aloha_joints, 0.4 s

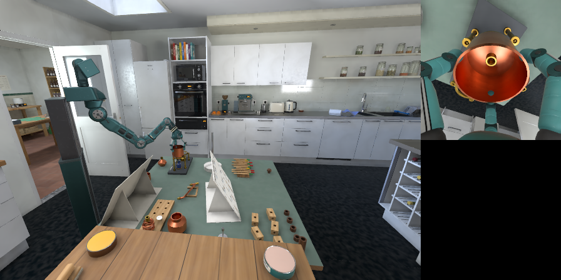R joints 3 38 91 -21 -94 -154, 600 -68 208, 1 0 -100, -80 60 -1, 92, tips 0 -54 152, 48 27 153, -47 27 153. Torso joints 675. Base. Camera 111 -1437 744, 49 82 -31, 86 -51 -1
[0.052, 0.658, 1.594, -0.371, -1.632, -2.691, 0.62, 0.000, -0.054, 0.152, 0.048, 0.027, 0.153, -0.047, 0.027, 0.153, 0.675, 0.000, 0.000, 0.000]

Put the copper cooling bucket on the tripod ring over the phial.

[0.053, 0.648, 1.582, -0.370, -1.611, -2.682, 0.52, 0.000, -0.029, 0.148, 0.015, 0.008, 0.145, -0.015, 0.009, 0.145, 0.675, 0.000, 0.000, 0.000]
